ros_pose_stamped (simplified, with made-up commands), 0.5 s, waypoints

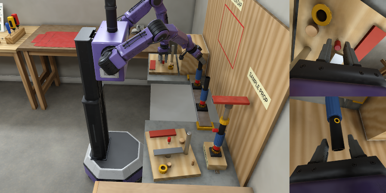R 617 119 1041, 60 28 -75, -42 91 0, 53. L 379 413 866, 0 0 -100, -96 -27 0, 33. Base. Camera 283 -1321 1808, -2 80 -60, 100 4 1
right_pose: {position: {x: 0.6170, y: 0.1191, z: 1.0413}, orientation: {x: -0.200, y: 0.913, z: 0.075, w: 0.347}}
right_gripper: {position: 0.0527}
left_pose: {position: {x: 0.3788, y: 0.4129, z: 0.8656}, orientation: {x: 0.795, y: -0.606, z: 0.000, w: 0.001}}
left_gripper: {position: 0.0331}
base: {forward: 0.0000, left: 0.0000, turn_left: 0.000}

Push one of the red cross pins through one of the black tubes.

right_pose: {position: {x: 0.6179, y: 0.1195, z: 1.0404}, orientation: {x: -0.203, y: 0.912, z: 0.076, w: 0.348}}
right_gripper: {position: 0.0189}
left_pose: {position: {x: 0.3789, y: 0.4128, z: 0.8639}, orientation: {x: 0.795, y: -0.606, z: 0.000, w: 0.000}}
left_gripper: {position: 0.0065}
